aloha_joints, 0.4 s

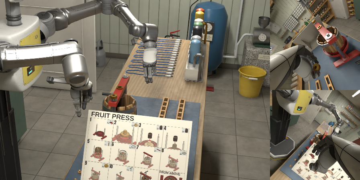R joints 107 100 -97 109 146 -77 -72, 477 -400 370, 0 1 -100, -9 100 1, 36, tips 14 25 134, 25 76 136, 7 77 136, -11 43 71. L joints 84 68 -82 108 111 -44 -37, 646 183 245, 15 2 -99, -11 99 1, 21, tips 16 -32 134, 26 -70 135, 6 -68 135, -11 -46 60. Torso joints 833. Base. Camera 898 -1660 1110, -15 88 -45, 98 18 2
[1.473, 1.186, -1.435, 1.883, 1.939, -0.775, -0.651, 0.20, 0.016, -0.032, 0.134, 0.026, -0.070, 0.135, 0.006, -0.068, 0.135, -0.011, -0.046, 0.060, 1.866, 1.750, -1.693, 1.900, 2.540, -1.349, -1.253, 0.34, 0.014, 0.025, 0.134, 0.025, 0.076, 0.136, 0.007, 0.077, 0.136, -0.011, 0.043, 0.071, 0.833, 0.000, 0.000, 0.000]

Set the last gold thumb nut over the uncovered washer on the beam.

[1.634, 1.297, -1.474, 2.191, 1.777, -0.732, -0.202, 0.05, 0.017, -0.055, 0.127, 0.024, -0.056, 0.131, 0.006, -0.059, 0.132, -0.011, -0.046, 0.060, 1.865, 1.749, -1.694, 1.899, 2.539, -1.347, -1.253, 0.34, 0.014, 0.025, 0.134, 0.025, 0.076, 0.136, 0.007, 0.077, 0.136, -0.011, 0.043, 0.070, 0.833, 0.000, 0.000, 0.000]
